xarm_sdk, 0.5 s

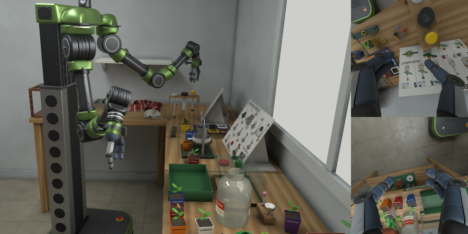R 334 -546 979, 1 1 -100, 3 100 1, 67, tips 0 -42 145, 12 41 147, -12 42 147. L 582 615 1121, 0 0 -100, 36 93 0, 64, tips 0 41 145, 12 -40 147, -12 -40 147. Base. Camera 650 -1588 1451, -9 96 -27, 99 10 3
right.set_servo_cartesian([334.0, -545.8, 978.8, 179.5, 0.3, 178.2])
right.set_gripper_position(451)
right.move_thumb(0.0, -42.4, 145.2)
right.move_index(11.5, 41.4, 146.9)
right.move_middle(-11.5, 41.8, 146.7)
left.set_servo_cartesian([582.3, 615.4, 1121.4, -179.9, -0.1, 159.1])
left.set_gripper_position(430)
left.move_thumb(0.0, 41.1, 145.5)
left.move_index(11.5, -39.6, 146.8)
left.move_middle(-11.5, -39.9, 146.9)
base.move(0.0, 0.0, 0.0)

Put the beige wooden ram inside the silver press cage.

right.set_servo_cartesian([334.0, -543.9, 979.8, 179.6, 0.3, 178.2])
right.set_gripper_position(455)
right.move_thumb(0.0, -42.7, 145.2)
right.move_index(11.5, 41.7, 147.0)
right.move_middle(-11.5, 42.5, 146.7)
left.set_servo_cartesian([582.4, 617.5, 1120.3, -179.8, -0.1, 159.1])
left.set_gripper_position(432)
left.move_thumb(0.0, 41.4, 145.5)
left.move_index(11.5, -39.6, 146.9)
left.move_middle(-11.5, -40.2, 147.0)
base.move(25.0, 79.1, -15.4)
